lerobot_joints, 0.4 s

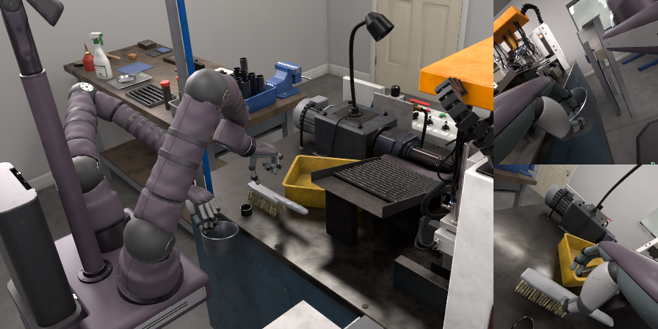R joints -27 37 2 104 91 -34 -83, 587 36 126, 14 0 -99, 99 1 14, 54, tips 15 7 140, 24 77 141, 7 76 141, -9 32 70, -22 32 63. L joints 63 51 55 134 0 24 -96, 356 83 5, -10 -43 -90, -16 90 -41, 0, tips 16 -36 139, 20 -50 141, 5 -45 139, -13 -45 137, -27 -52 120. Torso joints 582. Camera -284 -1085 986, 50 71 -50, 78 -62 -9
{"right_j1.pos": -27.1, "right_j2.pos": 37.5, "right_j3.pos": 1.9, "right_j4.pos": 104.3, "right_j5.pos": 90.7, "right_j6.pos": -33.8, "right_j7.pos": -83.4, "right_grip.pos": 47, "right_thumb_x.pos": 15.1, "right_thumb_y.pos": 7.3, "right_thumb_z.pos": 139.6, "right_index_x.pos": 24.0, "right_index_y.pos": 76.7, "right_index_z.pos": 140.7, "right_middle_x.pos": 6.6, "right_middle_y.pos": 76.3, "right_middle_z.pos": 140.5, "right_ring_x.pos": -8.8, "right_ring_y.pos": 32.2, "right_ring_z.pos": 70.0, "right_little_x.pos": -22.0, "right_little_y.pos": 31.9, "right_little_z.pos": 62.7, "left_j1.pos": 63.2, "left_j2.pos": 51.5, "left_j3.pos": 55.3, "left_j4.pos": 133.8, "left_j5.pos": 0.4, "left_j6.pos": 23.9, "left_j7.pos": -96.0, "left_grip.pos": 0, "left_thumb_x.pos": 16.1, "left_thumb_y.pos": -35.5, "left_thumb_z.pos": 139.0, "left_index_x.pos": 20.3, "left_index_y.pos": -49.8, "left_index_z.pos": 140.8, "left_middle_x.pos": 4.5, "left_middle_y.pos": -44.5, "left_middle_z.pos": 138.7, "left_ring_x.pos": -13.1, "left_ring_y.pos": -45.3, "left_ring_z.pos": 137.2, "left_little_x.pos": -27.4, "left_little_y.pos": -51.7, "left_little_z.pos": 120.1, "t1.pos": 581.9}

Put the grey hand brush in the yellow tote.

{"right_j1.pos": -27.7, "right_j2.pos": 40.7, "right_j3.pos": 0.9, "right_j4.pos": 104.3, "right_j5.pos": 86.2, "right_j6.pos": -33.6, "right_j7.pos": -77.5, "right_grip.pos": 38, "right_thumb_x.pos": 15.1, "right_thumb_y.pos": 14.7, "right_thumb_z.pos": 139.1, "right_index_x.pos": 23.5, "right_index_y.pos": 72.1, "right_index_z.pos": 140.2, "right_middle_x.pos": 6.6, "right_middle_y.pos": 71.4, "right_middle_z.pos": 140.0, "right_ring_x.pos": -8.8, "right_ring_y.pos": 32.3, "right_ring_z.pos": 69.3, "right_little_x.pos": -21.9, "right_little_y.pos": 31.9, "right_little_z.pos": 62.3, "left_j1.pos": 63.3, "left_j2.pos": 51.5, "left_j3.pos": 55.3, "left_j4.pos": 133.8, "left_j5.pos": 0.4, "left_j6.pos": 23.9, "left_j7.pos": -96.1, "left_grip.pos": 0, "left_thumb_x.pos": 9.3, "left_thumb_y.pos": -63.6, "left_thumb_z.pos": 126.9, "left_index_x.pos": 18.8, "left_index_y.pos": -32.0, "left_index_z.pos": 132.2, "left_middle_x.pos": 4.7, "left_middle_y.pos": -38.8, "left_middle_z.pos": 135.2, "left_ring_x.pos": -11.7, "left_ring_y.pos": -39.5, "left_ring_z.pos": 134.3, "left_little_x.pos": -27.2, "left_little_y.pos": -51.0, "left_little_z.pos": 119.9, "t1.pos": 581.9}
